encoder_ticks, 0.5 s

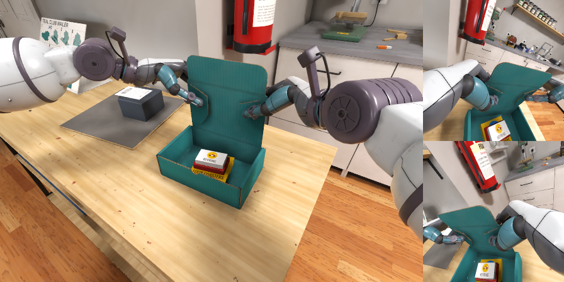R joints 59 49 -52 105 64 -30 61, 731 -76 178, 0 82 -57, 100 0 1, 4, tips 21 47 152, 30 72 154, 6 72 154. L joints 58 47 -51 105 62 -33 61, 736 66 174, 0 -81 -59, -100 0 0, 5, tips 20 -47 151, 30 -71 154, 6 -72 154. Torso joints 501. Base. Camera 298 -211 441, 68 39 -62, 47 -88 -3
2718,2610,1451,3246,2779,1707,2744,4,21,47,152,30,72,154,6,72,154,2708,2584,1472,3240,2757,1677,2741,5,20,-47,151,30,-71,154,6,-72,154,501,0,0,2048

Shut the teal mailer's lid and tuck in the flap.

2706,2658,1449,3266,2805,1733,2735,14,20,40,152,30,78,154,6,79,154,2699,2632,1473,3247,2834,1701,2680,14,21,-40,152,30,-79,154,7,-79,154,501,0,0,2048
